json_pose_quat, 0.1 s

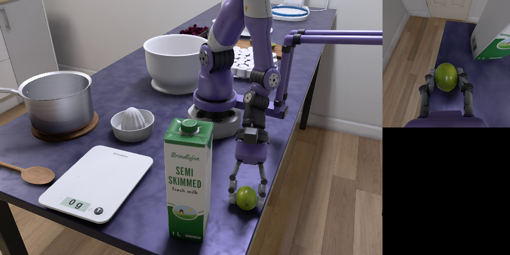R 267 196 25, 67 20 -71, 29 -96 0, 42. Camera 757 334 509, -75 -40 -53, -47 88 0
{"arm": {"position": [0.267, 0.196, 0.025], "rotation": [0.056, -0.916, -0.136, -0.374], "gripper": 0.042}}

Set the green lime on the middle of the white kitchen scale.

{"arm": {"position": [0.266, 0.182, 0.044], "rotation": [0.040, -0.927, -0.100, -0.359], "gripper": 0.035}}
